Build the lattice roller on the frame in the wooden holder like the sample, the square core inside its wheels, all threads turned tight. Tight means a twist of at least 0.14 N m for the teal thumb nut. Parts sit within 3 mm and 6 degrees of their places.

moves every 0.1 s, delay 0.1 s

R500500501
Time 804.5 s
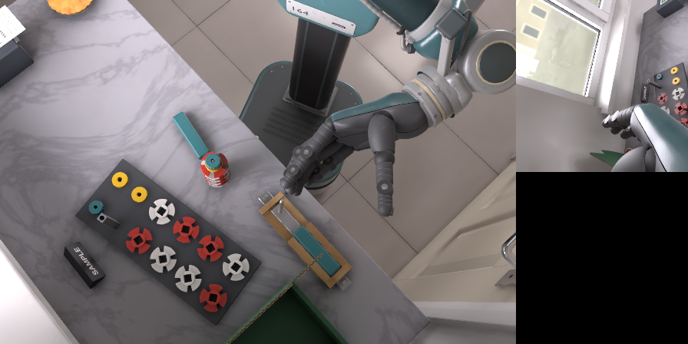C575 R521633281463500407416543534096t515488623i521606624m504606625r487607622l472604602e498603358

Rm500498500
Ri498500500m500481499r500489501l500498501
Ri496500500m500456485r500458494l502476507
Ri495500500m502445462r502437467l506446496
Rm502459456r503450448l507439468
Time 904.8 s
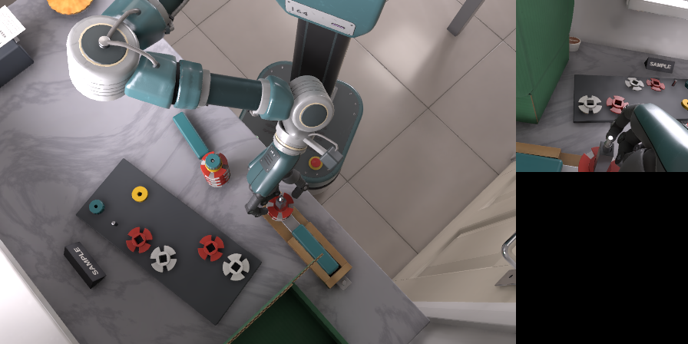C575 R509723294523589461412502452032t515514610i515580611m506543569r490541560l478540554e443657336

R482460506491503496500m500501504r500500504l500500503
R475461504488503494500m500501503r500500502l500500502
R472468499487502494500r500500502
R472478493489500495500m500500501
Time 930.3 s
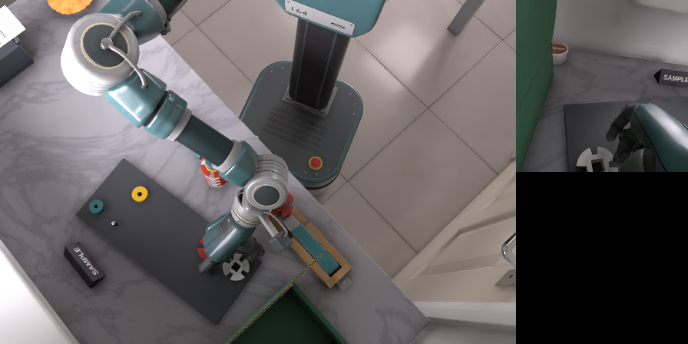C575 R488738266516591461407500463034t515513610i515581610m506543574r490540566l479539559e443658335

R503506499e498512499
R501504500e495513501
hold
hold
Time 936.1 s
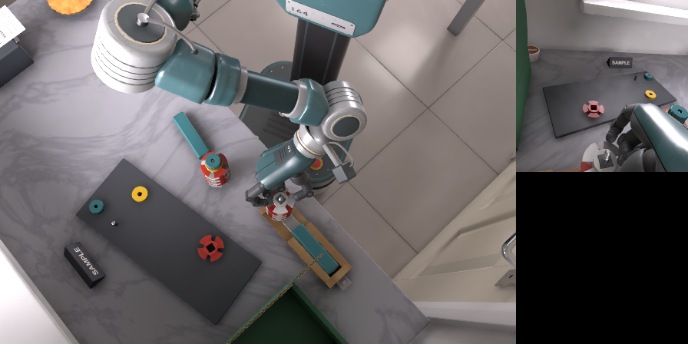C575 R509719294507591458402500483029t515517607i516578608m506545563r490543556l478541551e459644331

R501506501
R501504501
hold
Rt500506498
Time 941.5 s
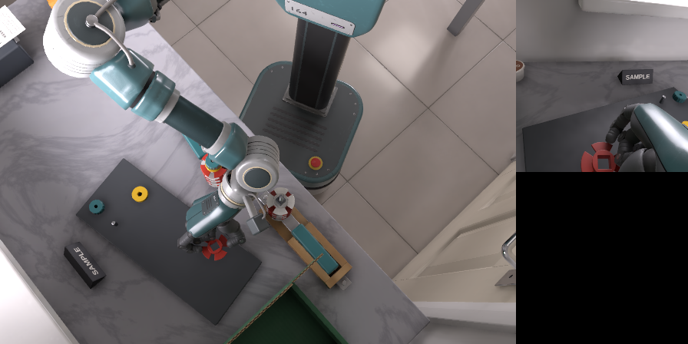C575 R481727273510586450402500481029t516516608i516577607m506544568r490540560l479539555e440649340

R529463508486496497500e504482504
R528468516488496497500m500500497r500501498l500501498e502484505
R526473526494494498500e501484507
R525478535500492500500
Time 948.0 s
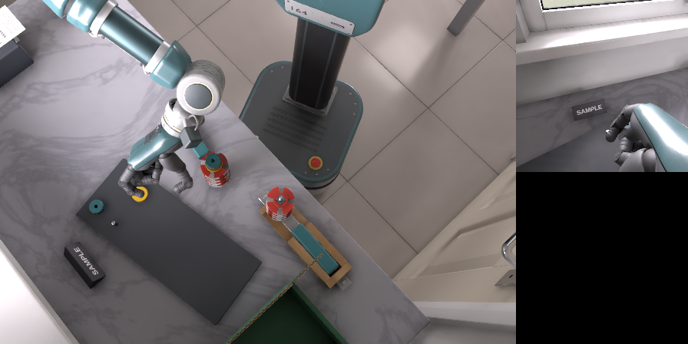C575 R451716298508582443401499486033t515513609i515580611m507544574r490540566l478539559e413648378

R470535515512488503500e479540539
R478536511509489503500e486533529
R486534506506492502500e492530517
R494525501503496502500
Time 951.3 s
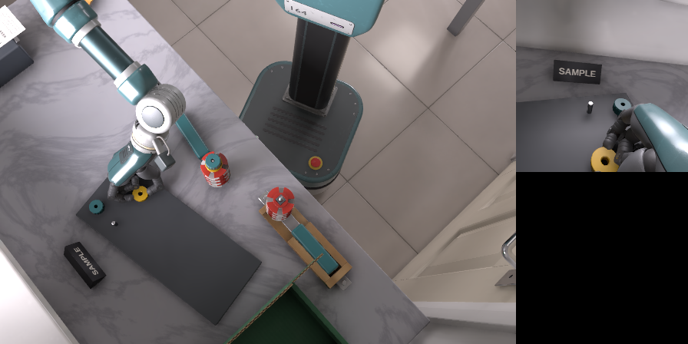C575 R439742301513591460405499468014t518526606i517567608m506544569r490540561l479540555e407667386

R507472498496501499500m500500497r500500497l500500498
R513464496493502498500
R521459494489504497500t499505498m500500497r500501498l500501498e502488498
R528458492486505496500
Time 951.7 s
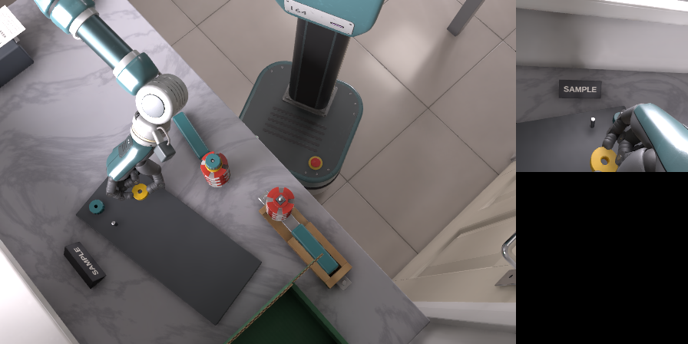C575 R444728299514586451404499471014t518526607i518567608m506544566r491540558l479540553e407663387

R533459492484505496500m500500497l500501498
R536462492485504496500m500501498r499501499
R540466494488502497500
R544470495493501498500e514485466
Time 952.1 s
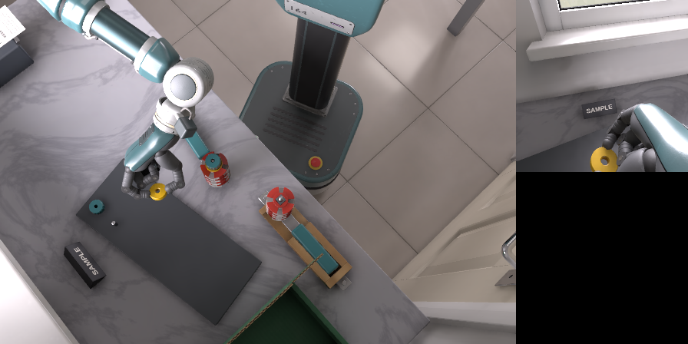C575 R456713296515574435403499476014t517526607i518567608m506544563r490541557l478541551e409660381

R548477498499498499500r500502499e520481462
R551483501504496501500e526480459
R553491504508495502500e529482458
R554497506511495503500
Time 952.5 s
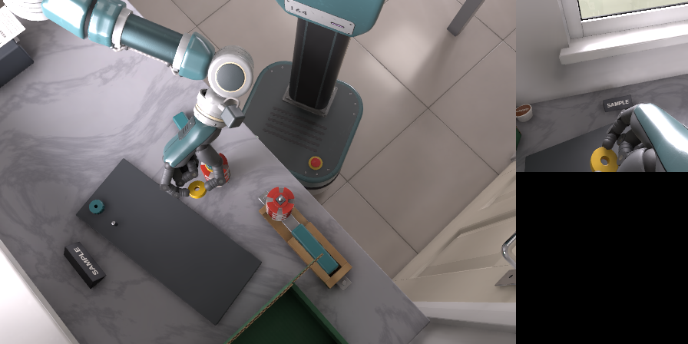C575 R478705296517576437404499472014t517526607i518567608m506545563r490543556l478541551e421651360

R553502508513496504500
R553505509513497504500e547483458
R548507509512498504500e551474467
R541508508510499504500e549471476
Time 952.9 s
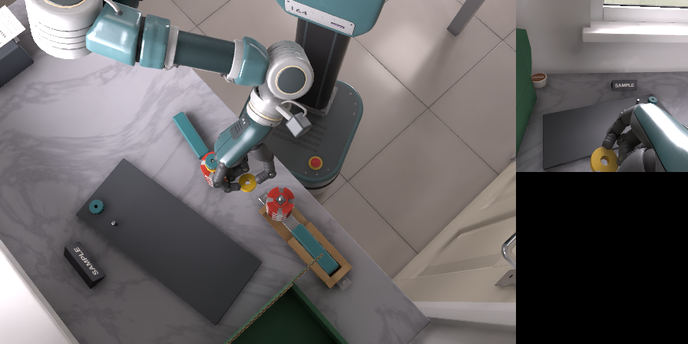C575 R499707299515586452405499468014t517526607i518567608m506545563r490543556l478541551e440643343

R528508506508500503500e534483485
R517507504505500501500e519496490
R507505502
hold
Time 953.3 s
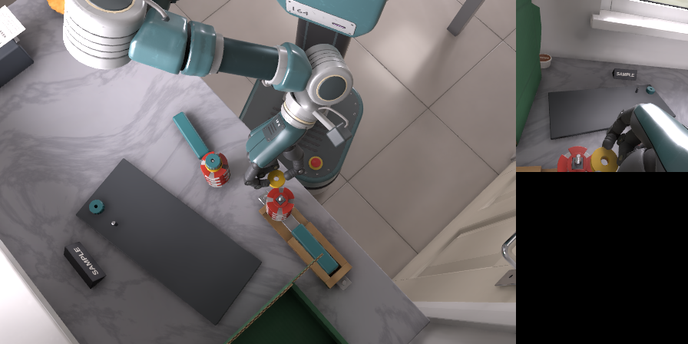C575 R507710301513590459405499468014t517526607i518567608m506545563r490543556l478541551e450639338

hold
hold
R503499494501500500500
R504500487
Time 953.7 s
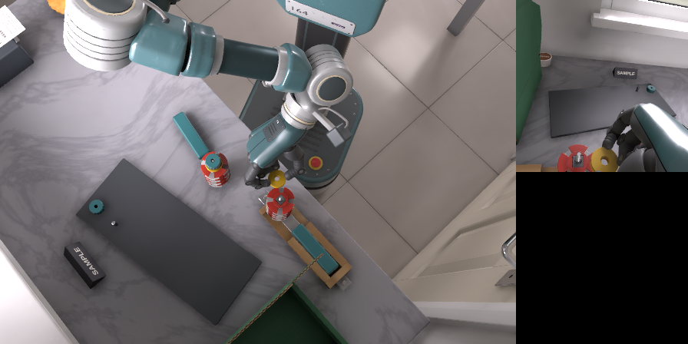C575 R507710301513590459405499468014t517526607i518567608m506545563r490543556l478541551e450639338

R505500484501500500500
R505501485501499500500
R504502489501499499500
R503503493501500499500
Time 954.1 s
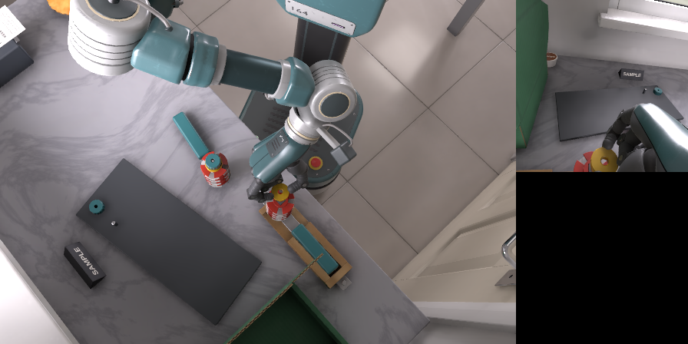C575 R509710294514591461405501467014t517526607i518567608m506545563r490543556l478541551e452640336

hold
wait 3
R501500500
R501501500
R501502501
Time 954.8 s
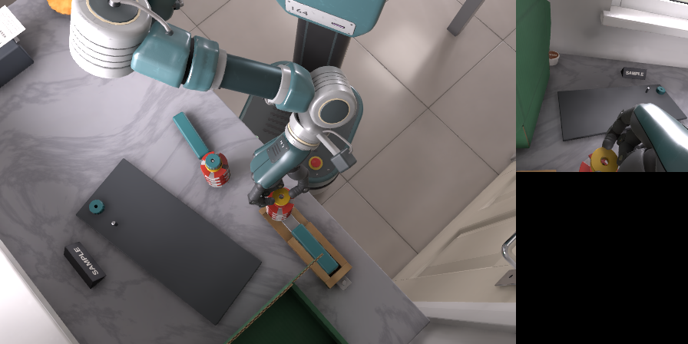C575 R509711293514591461405501468014t517526607i518567608m506545563r490543556l478541551e452641336

R502502501
R502503501
R501503501
R501504501
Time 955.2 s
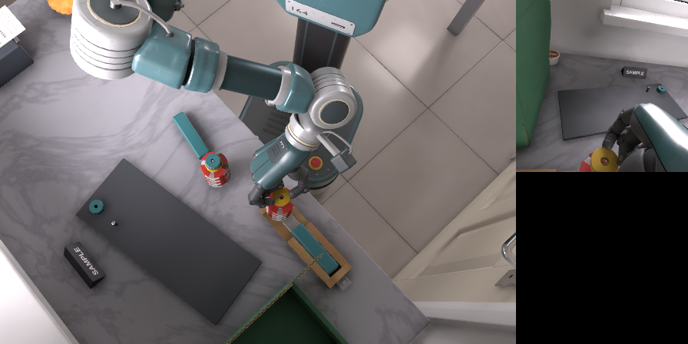C575 R509712293514591462405501468014t517526607i518567608m506545563r490543556l478541551e452642336

R501504500
R502505500
R501505501
R501505501
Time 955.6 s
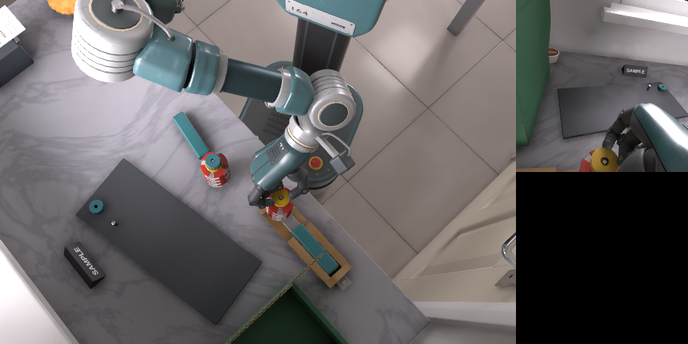C575 R509714293514591462405501468014t517526607i518567608m506545563r490543556l478541551e452643335

R501504501
R502505501
R501505501
hold
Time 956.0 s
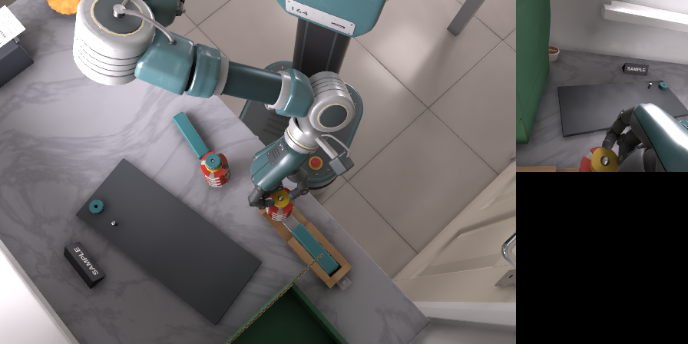C575 R509716293514591461405501468014t517526607i518567608m506545563r490543556l478541551e452644334

hold
hold
R501499500500499500500t499503499i500496499
Rt500500499i500499500
Rt500499500i500501500
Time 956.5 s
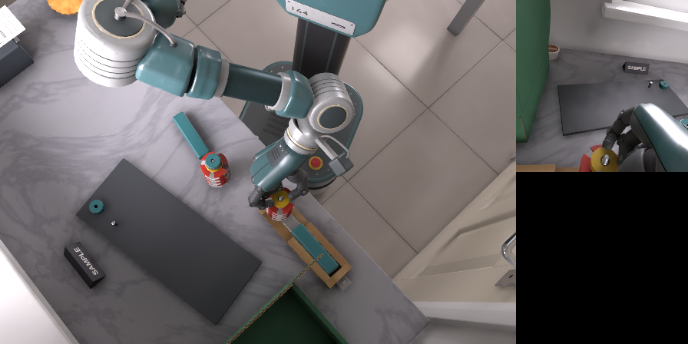C575 R509717293515591462406502467015t517526607i517567608m506545563r490543556l478541551e452644334

R502499501500501501500t500498500i500502500
R502492501t500497500i500502499
R501483500t500497500i500503499
R496476500t499497500i499505500m500499504r500499502l500500502
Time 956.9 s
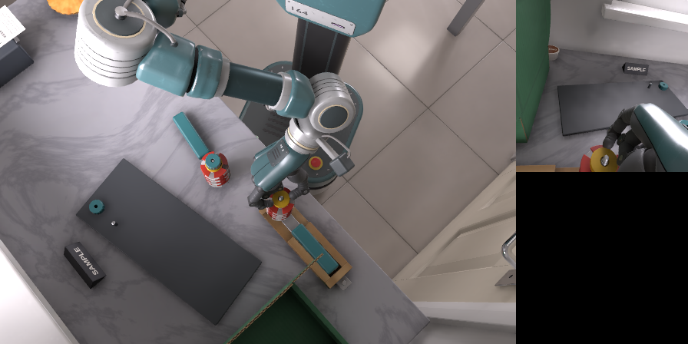C575 R509715293514591462405501468018t517523607i517569608m506545563r490543556l478541551e452642335

R491475501i499504500m500499507r500498506l500499503
R486479501m500498507r500499505l501498506
R485485500m500500506r500499503l500499504
R491493501m500500504r500500502l500500503
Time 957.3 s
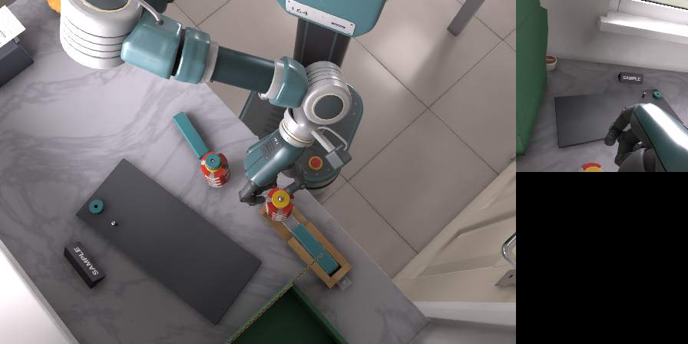C575 R505705293514591462405501468022t516521607i516573608m506543570r490541561l479540555e446638341

R498498501m500501503r500500502l500500502
Rr500500502
Rr500500502l500500502
Rr500500502
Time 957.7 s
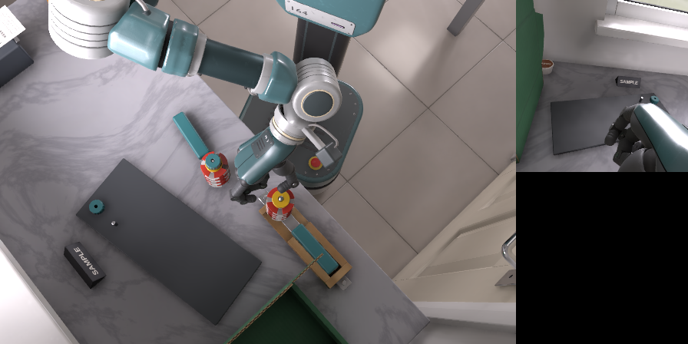C575 R503704294514591462405501468023t516521607i516573608m506544574r490541563l478540558e446638341

Rt501498504i500503506m500500505
Rt502490513i501513515m499502521r500499501
Rt501479516i504525516m498522542r500499501
Rt499472511i506526509m500555544l501499500
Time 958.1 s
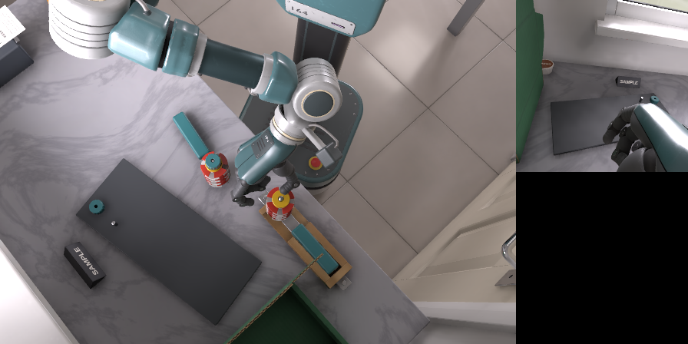C575 R503704294514591462405501468042t518510619i517589623m505547598r490540566l478540559e446638341

Rt500478504i505514503m501553528
Rt499489500i504504500m502536509
Rt498496499i502502499m501517499
Rm500508499
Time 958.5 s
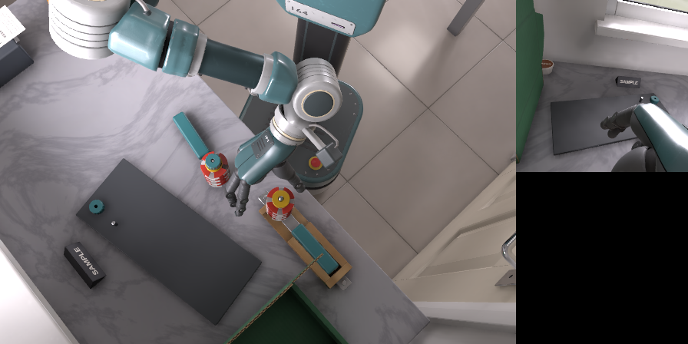C575 R503704293514591462405501468096t516489623i523601626m506602626r490540566l479539559e446638341

hold
hold
Rm500501500
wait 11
R496499500t500510502i501498500m500495500
R491500501499500500500t500516502i501492500m500489500
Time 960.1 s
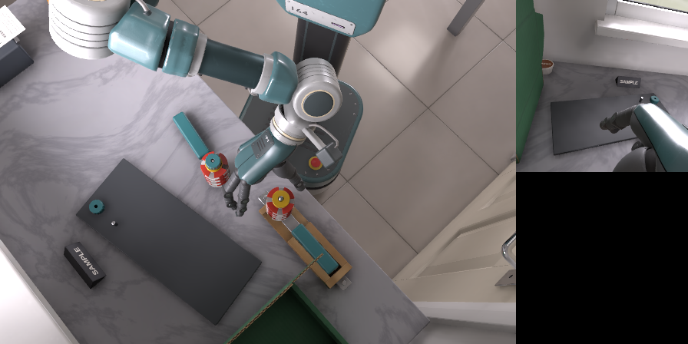C575 R502704293514591462405501468096t515490623i523600626m506605625r490540566l479539559e445638342

R483500501498500499500t500516501i500492499m500488500
R478500501496500499500t500511500m500488500
R471501502493500498500t500510500i500493499m500488500
R466502502491500497500t500512500i500489500m500488500
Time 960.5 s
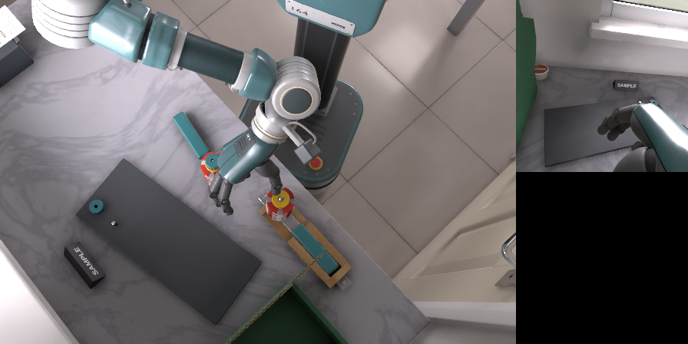C575 R495704293515589458405501468070t515506625i523592625m506591625r490540566l479539559e439639346

R463503502490500497500t500512500i500487500m500488500
R462504501490501497500t500509500i500488500m500488500e467512534
R463506501493502498500t500500499i500499500m500499500e473511532
R463507501497503499500t501505499i500497500m500497499r500500498l500500499
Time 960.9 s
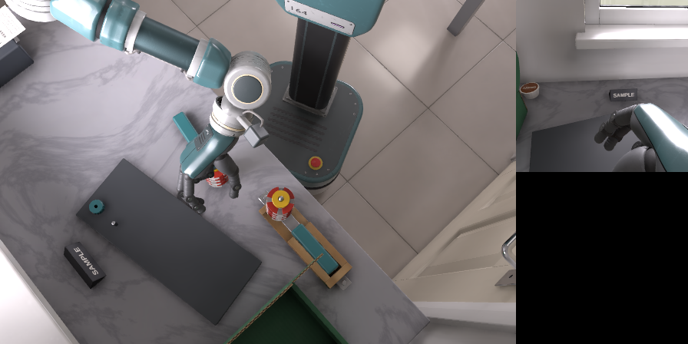C575 R479706293519582446405501468042t515519625i524577625m506576625r490540566l479539559e425643358

R464508502502503501500t500502500i500496500m500497500r500501500l500500501
R464510502505503502500t500502500i500497500m500497500l500500501
R464510501508502503500i500499500r500500501
R464511501510501504500t500501500i500499500m500499500
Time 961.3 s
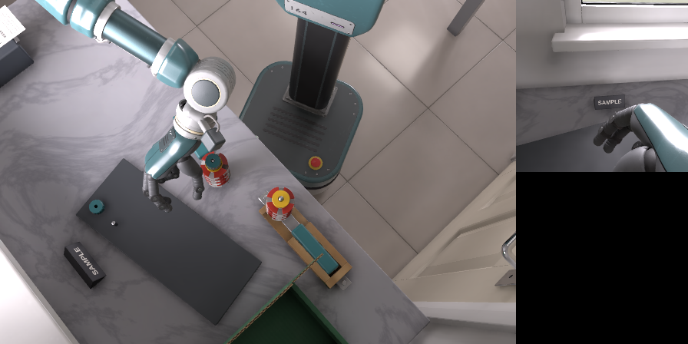C575 R461710294515585450404501472038t515521624i524575625m506574625r490541566l479539560e415648372

R464510502511500504500t500506499i500496499m500497499r500500499l500500498
R465511502512500504500t500501500i500499500m500499500r499500500l500500499
R464511502512500504500t500498500r500500501e496500512
R464511502513500504500i500501501r500500501l500500501
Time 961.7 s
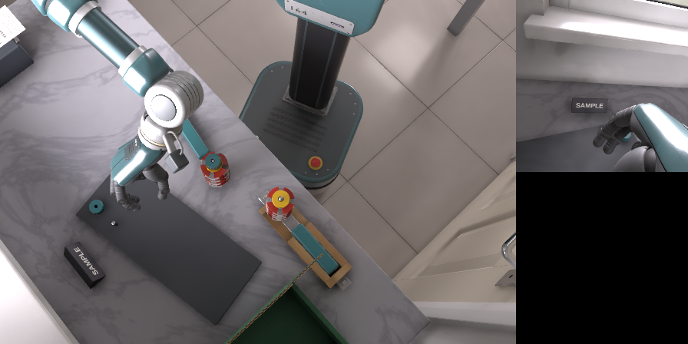C575 R446715295511593465404501472035t515523624i524573625m506573625r490540566l478539559e412649379

R464510502513499505500
R465512502513498505500
R466513501512498505500
R466515501512498504500
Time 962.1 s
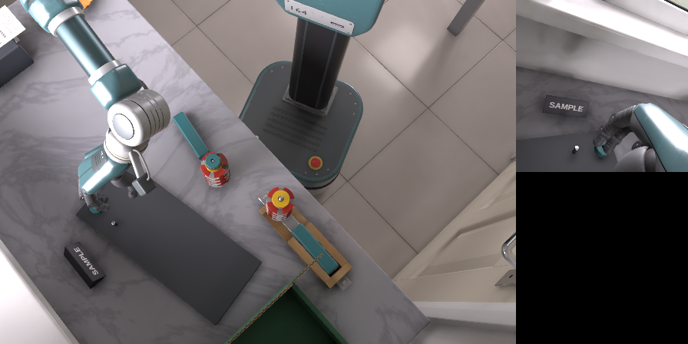C575 R430721296506598483405500470037t515521624i524573626m506573625r490540566l478539560e411650381

R469516501511498504500
R474518500510499504500e498514495
R482519499507499503500e498516494
R489518499505499502500
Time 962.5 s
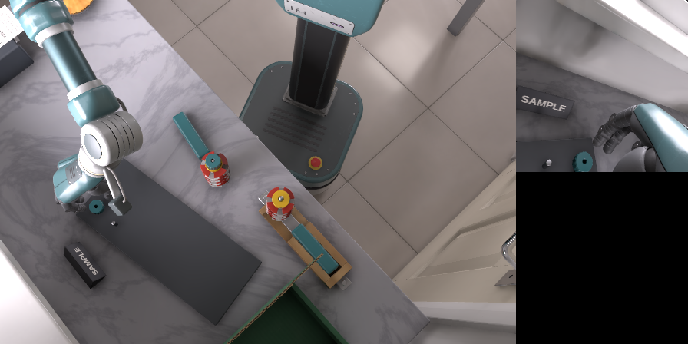C575 R418729297502600498405501468037t515521624i524573626m506573625r490540566l478539560e411655379

R495513499
R500509499
R501504499
hold
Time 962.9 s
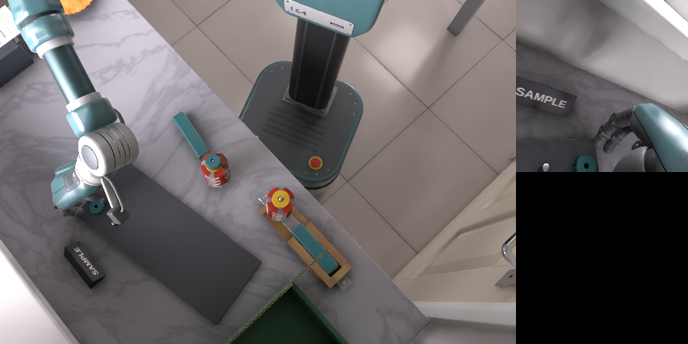C575 R417733296501600500405501468037t515521624i524573626m506573625r490540566l478539560e411656378

hold
R502500501
hold
R503504500
R503508499
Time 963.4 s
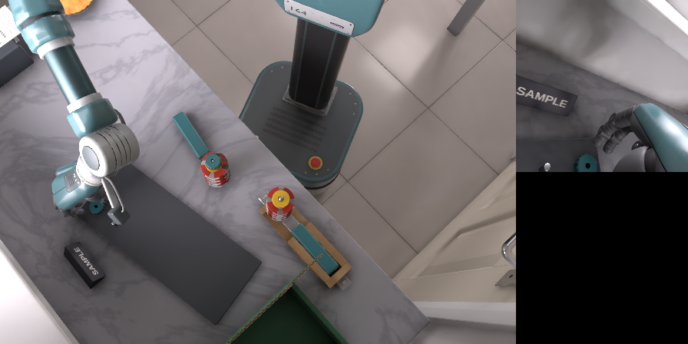C575 R417733296501600500405500468037t515521624i524573626m506573625r490540566l478539560e411657377

R503510499
R503509499
R503507500
R502505500
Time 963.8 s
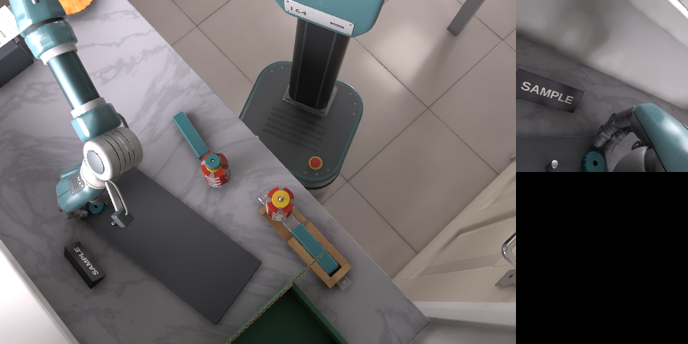C575 R418737295501600500405500468037t515521624i524573626m506573625r490540566l478539560e411659375

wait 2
R501500501
Ri500500499
Rt500502500i500496499m500498500
Rt500508500i500490500m500492500
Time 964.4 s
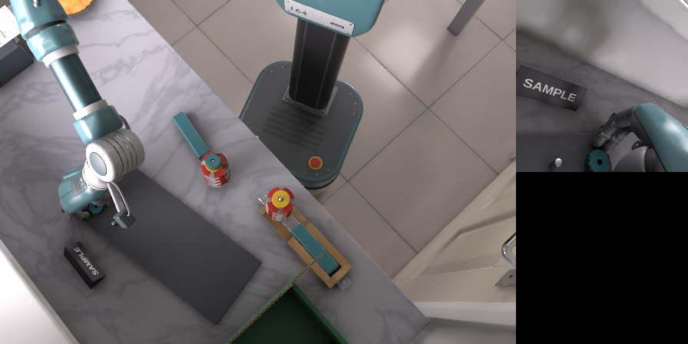C575 R418738295501600500405500468036t515521624i523572625m506573625r490540566l478539560e411659375

R500500501500499500500t500511500i500489500m500488500
Rt500508500i500496500m500492500
R501500500500501500500t500503499i500498499m500499499r500500499l501500499
Rt501507498i499497499m500499499r500500497l501501498
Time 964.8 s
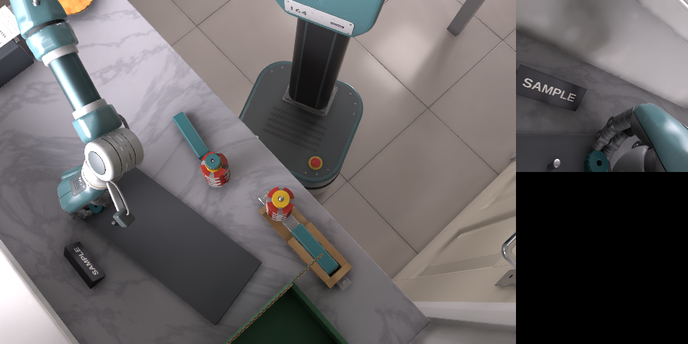C575 R417738296501600500406500467021t515528625i524565625m506564625r490540566l478539560e411659376

Rt501508498i499496499m500498499l501500497
R501500501t501505499m500498499r500500497l501500497
Rt501506499i500495499m500497499r500500497l500500498
Rr500500497l500500498
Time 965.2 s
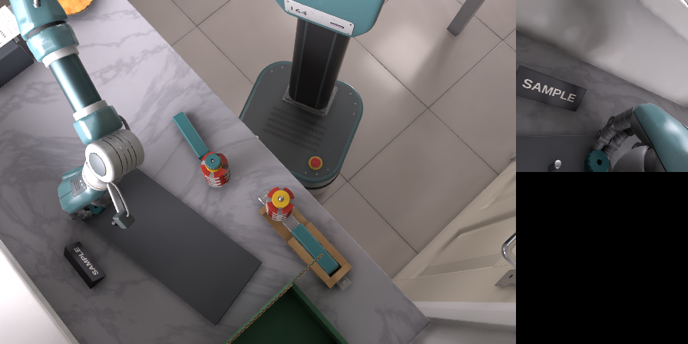C575 R417738295501600499405500468020t515529624i524564625m506564625r490540562l479539556e411659375

R501499501t501508498r500500497l500500498
R502493500t501509498i499495499m500497499r500500497l501501498
R503485500t501510498l501501498
R510478499497500499500t500506499m500498500r500501497l500501498
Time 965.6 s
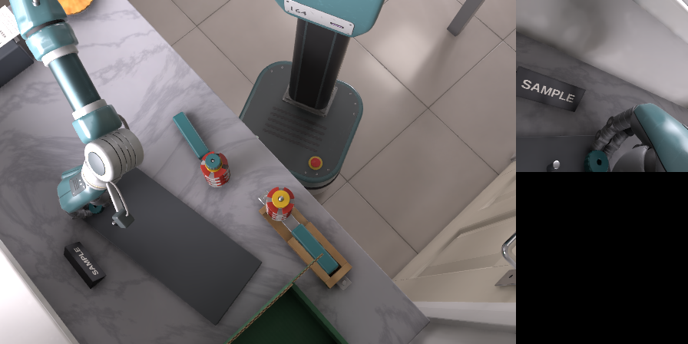C575 R418736295501600500405501468019t515530624i524564625m506564625r490540559l479540553e411658376

R519476499493499498500
R531476498488499496500m500498499
R541477498485499495500t501507498i499496499r499501499l500501499
R547479498483498494500e500496504
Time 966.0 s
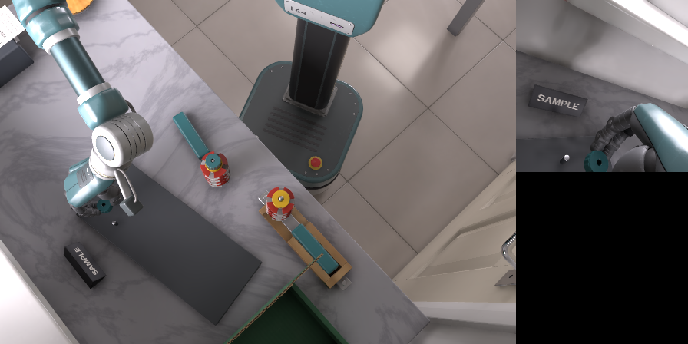C575 R429726294506599485406500467020t515529624i524564625m506564625r490541557l479541552e410656379

R550481497483497494500
R551482497485496494500
R551484497487495494500
R551483497491493495500
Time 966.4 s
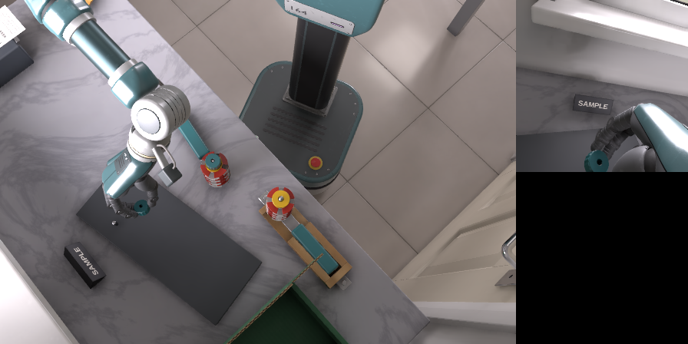C575 R450719292515592464408500462019t515529624i523564626m506564625r490542557l478542551e411655377

R551483499495491497500e509491483
R551483501500489500500e514484478
R552484503505488503500e519479473
R552484506510489506500i500495499r500501499
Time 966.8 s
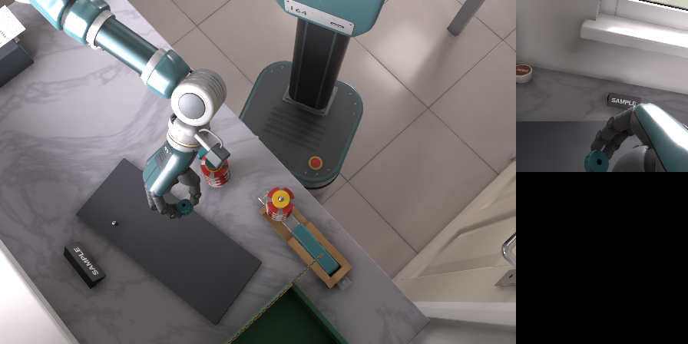C575 R471712292520592465414500449019t515529624i523564626m506564625r490542557l478542551e417648367

R553485509513491508500t502508498m500497499
R553486511515494509500t502509498i499494498
R552488513515496510500t502510498i499493498m500496499r500501500
R547490512513498510500
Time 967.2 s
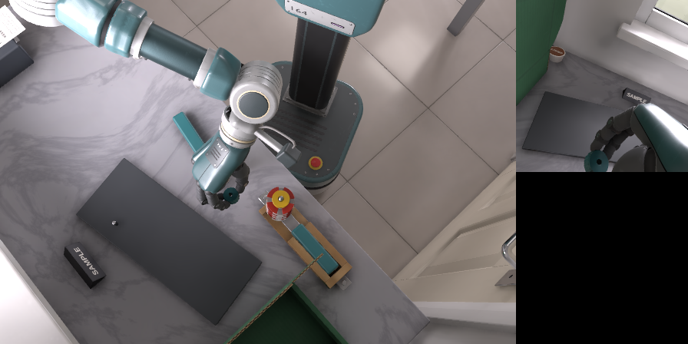C575 R489707296513598483419501441019t515529624i524564625m506564625r490542556l478542551e429640355

R540493511511499508500t501511497i499493498m500496499
R528497508509500506500
R517500506506500504500
R508502503t501507498i499494498m500498499
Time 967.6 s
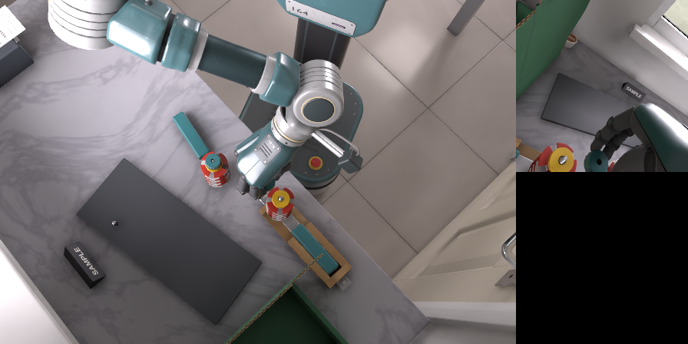C575 R503705301502600498420500441019t515530624i524564625m506564625r490543556l478542551e447634343

R504501501
hold
Ri499495499
hold
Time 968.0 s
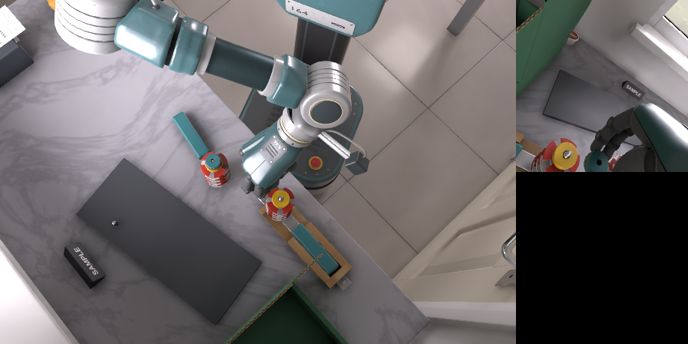C575 R505705301501600500420501441019t515529624i524564625m506564625r490543556l478542551e449634341

R505500495
R508500490
R511500487499499499500
R510501488
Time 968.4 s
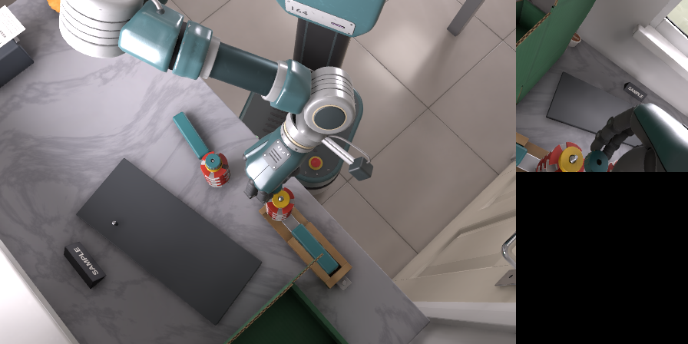C575 R507706298502600499420501440019t515529624i524564626m506564625r490543556l478542551e452635339

R508502491
R506503495
R503502498
hold
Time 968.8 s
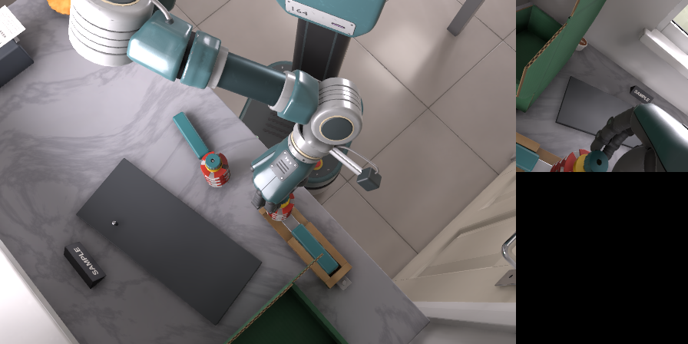C575 R509706295502600499420501440019t515529624i524564626m506564625r490543556l478542551e453636338

R501500500
hold
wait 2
R502501501
R502502501
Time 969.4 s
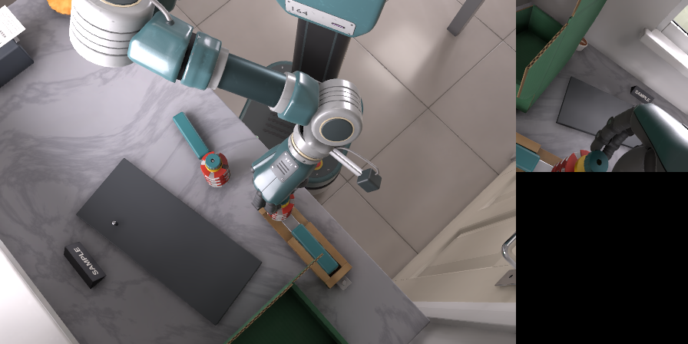C575 R509707295502600499420501440019t515529624i524564626m506564625r490543556l478542551e454636338

R501503501
R501503500
R501503500
R501503501
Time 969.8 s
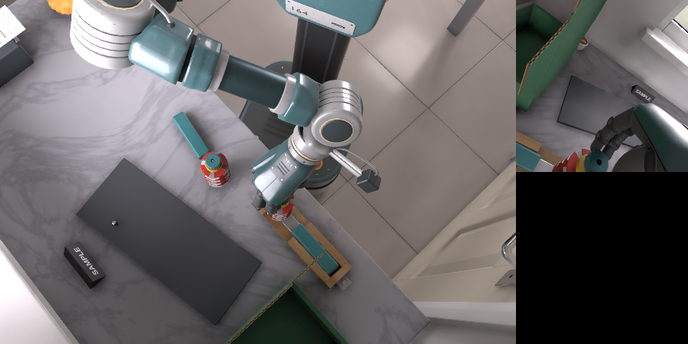C575 R509708294502600499420501440019t515529624i524564626m506564625r490543556l478542551e454637337

R501503501e501499500
R501503501
R502502500
R502502500
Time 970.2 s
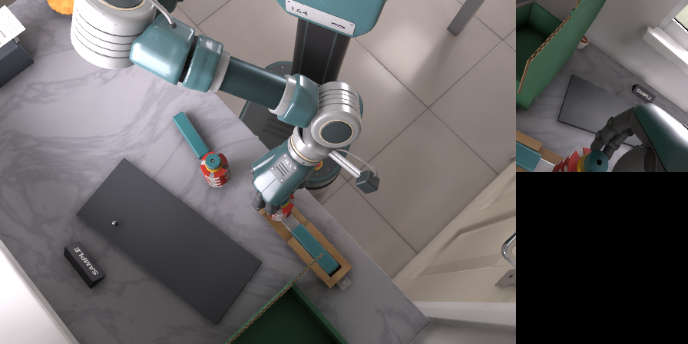C575 R509709295502600499420501440019t515529624i524564626m506564625r490543556l478542551e454636337

R502502500
R502503501
R501500500t502510498i499493498m500497500
R501499500t502511498
